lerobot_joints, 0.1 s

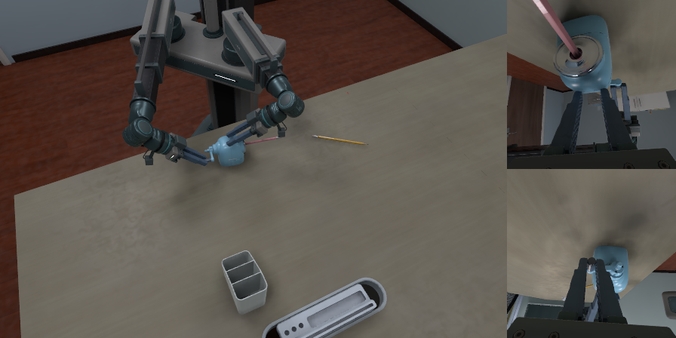R joints -28 128 128 42 -97 -98, 529 265 75, -42 53 -73, -78 -62 -1, 12. L joints 47 15 15 51 -105 -102, 431 319 106, 38 -70 -60, 88 47 0, 27. Torso joints 588. Camera 1070 695 958, -53 -24 -81, -42 91 0
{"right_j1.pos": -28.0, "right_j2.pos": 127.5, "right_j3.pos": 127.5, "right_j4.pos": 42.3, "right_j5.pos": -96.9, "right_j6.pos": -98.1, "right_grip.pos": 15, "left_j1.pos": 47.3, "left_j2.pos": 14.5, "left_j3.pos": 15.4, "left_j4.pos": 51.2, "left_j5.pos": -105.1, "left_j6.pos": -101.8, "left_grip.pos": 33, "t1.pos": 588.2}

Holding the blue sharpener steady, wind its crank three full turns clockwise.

{"right_j1.pos": -28.2, "right_j2.pos": 128.0, "right_j3.pos": 128.0, "right_j4.pos": 41.8, "right_j5.pos": -96.8, "right_j6.pos": -97.9, "right_grip.pos": 38, "left_j1.pos": 46.9, "left_j2.pos": 14.2, "left_j3.pos": 15.0, "left_j4.pos": 50.1, "left_j5.pos": -104.9, "left_j6.pos": -101.6, "left_grip.pos": 32, "t1.pos": 587.5}
